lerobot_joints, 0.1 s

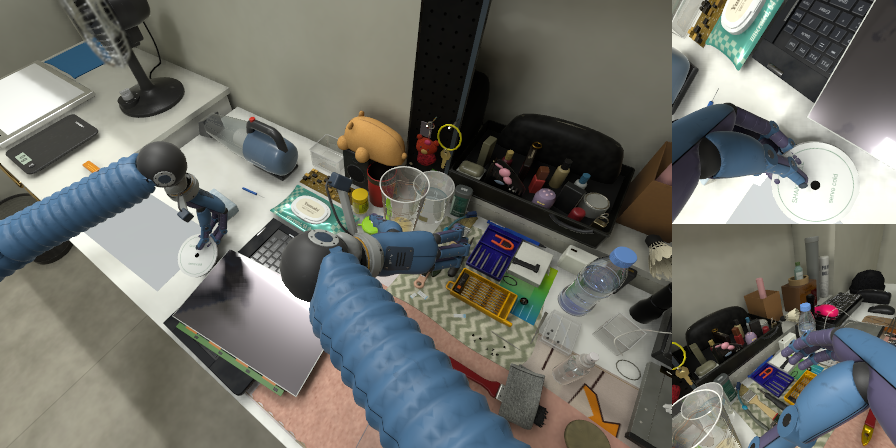R joints 116 22 -109 95 -136 85 -13, 930 -18 225, 74 27 -62, 35 -94 0, 116, tips 15 -27 139, 23 111 142, 6 111 142, -10 111 138. L joints 71 54 -54 93 71 -96 22, 743 420 36, -49 9 -87, -85 15 50, 4, tips 15 -32 144, 24 -52 143, 6 -50 142, -12 -49 139. Torso joints 233. Camera 594 -157 714, 44 41 -80, 60 -80 -8
{"right_j1.pos": 115.6, "right_j2.pos": 22.0, "right_j3.pos": -108.6, "right_j4.pos": 94.6, "right_j5.pos": -135.9, "right_j6.pos": 85.3, "right_j7.pos": -13.1, "right_grip.pos": 100, "right_thumb_x.pos": 14.8, "right_thumb_y.pos": -27.2, "right_thumb_z.pos": 138.6, "right_index_x.pos": 23.3, "right_index_y.pos": 111.3, "right_index_z.pos": 142.2, "right_middle_x.pos": 6.1, "right_middle_y.pos": 110.6, "right_middle_z.pos": 142.2, "right_ring_x.pos": -10.3, "right_ring_y.pos": 111.4, "right_ring_z.pos": 137.6, "left_j1.pos": 70.8, "left_j2.pos": 53.9, "left_j3.pos": -54.4, "left_j4.pos": 93.1, "left_j5.pos": 71.4, "left_j6.pos": -96.2, "left_j7.pos": 21.7, "left_grip.pos": 4, "left_thumb_x.pos": 15.1, "left_thumb_y.pos": -32.3, "left_thumb_z.pos": 144.5, "left_index_x.pos": 23.6, "left_index_y.pos": -52.4, "left_index_z.pos": 143.0, "left_middle_x.pos": 6.2, "left_middle_y.pos": -50.4, "left_middle_z.pos": 142.1, "left_ring_x.pos": -11.8, "left_ring_y.pos": -48.8, "left_ring_z.pos": 138.5, "t1.pos": 233.0}

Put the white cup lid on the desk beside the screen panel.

{"right_j1.pos": 115.6, "right_j2.pos": 22.1, "right_j3.pos": -108.6, "right_j4.pos": 94.6, "right_j5.pos": -135.9, "right_j6.pos": 85.3, "right_j7.pos": -13.1, "right_grip.pos": 100, "right_thumb_x.pos": 14.8, "right_thumb_y.pos": -27.8, "right_thumb_z.pos": 138.4, "right_index_x.pos": 23.3, "right_index_y.pos": 111.3, "right_index_z.pos": 142.2, "right_middle_x.pos": 6.1, "right_middle_y.pos": 110.8, "right_middle_z.pos": 142.1, "right_ring_x.pos": -10.2, "right_ring_y.pos": 112.3, "right_ring_z.pos": 137.6, "left_j1.pos": 70.2, "left_j2.pos": 53.9, "left_j3.pos": -54.5, "left_j4.pos": 93.1, "left_j5.pos": 71.0, "left_j6.pos": -95.5, "left_j7.pos": 21.6, "left_grip.pos": 1, "left_thumb_x.pos": 15.1, "left_thumb_y.pos": -34.2, "left_thumb_z.pos": 143.5, "left_index_x.pos": 23.4, "left_index_y.pos": -51.5, "left_index_z.pos": 142.4, "left_middle_x.pos": 6.1, "left_middle_y.pos": -49.8, "left_middle_z.pos": 141.5, "left_ring_x.pos": -10.8, "left_ring_y.pos": -47.8, "left_ring_z.pos": 137.5, "t1.pos": 233.0}
